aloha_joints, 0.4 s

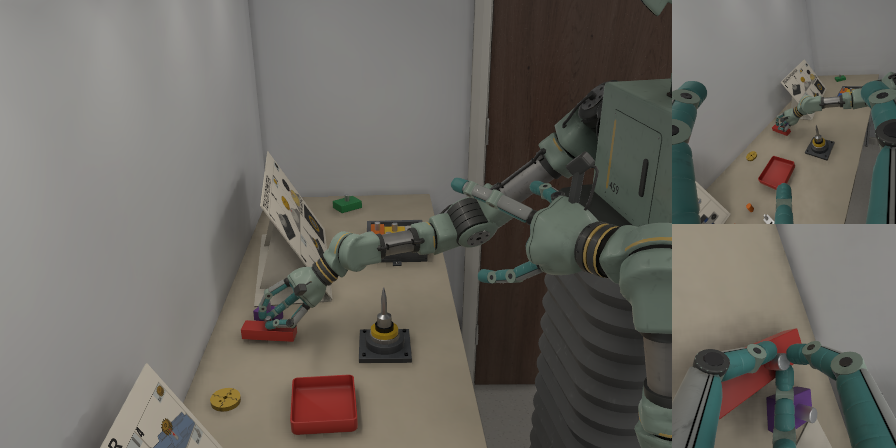R joints 40 17 -28 57 36 -39 76, 754 -225 52, 81 15 -57, 43 -81 40, 12, tips 0 -16 146, 10 6 145, -13 8 146. L joints 25 32 30 139 -110 103 -112, 382 206 457, 49 -87 -10, -82 -50 27, 142, tips 0 82 147, 71 -41 147, -71 -41 147. Torso joints 491. Base. Camera 605 972 799, -1 -91 -40, -100 3 -5
[0.441, 0.550, 0.529, 2.421, -1.920, 1.804, -1.955, 1.00, 0.000, 0.082, 0.147, 0.071, -0.041, 0.147, -0.071, -0.041, 0.147, 0.692, 0.293, -0.496, 1.001, 0.627, -0.688, 1.322, 0.09, 0.000, -0.016, 0.146, 0.010, 0.006, 0.145, -0.013, 0.008, 0.146, 0.491, 0.000, 0.000, 0.000]

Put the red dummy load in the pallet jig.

[0.440, 0.551, 0.531, 2.423, -1.919, 1.804, -1.954, 1.00, 0.000, 0.082, 0.147, 0.071, -0.041, 0.147, -0.071, -0.041, 0.147, 0.481, 0.320, -0.350, 1.519, 0.484, -1.107, 1.674, 0.00, 0.000, -0.010, 0.143, 0.005, 0.004, 0.142, -0.006, 0.001, 0.142, 0.491, 0.000, 0.000, 0.000]
